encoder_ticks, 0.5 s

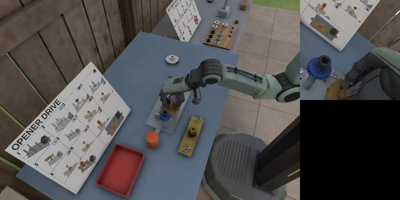R joints -29 1 117 -18 -84 26, 523 195 84, 1 0 -100, 100 -1 1, 19, tips 19 35 149, 31 73 150, 8 73 149, -13 49 72. Torso joints 732. Camera 366 686 778, 29 -54 -79, -91 -42 -4
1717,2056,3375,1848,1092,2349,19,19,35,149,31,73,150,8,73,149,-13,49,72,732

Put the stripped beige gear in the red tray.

1714,2135,3477,1844,917,2296,4,21,53,143,29,62,146,8,65,146,-14,51,68,732
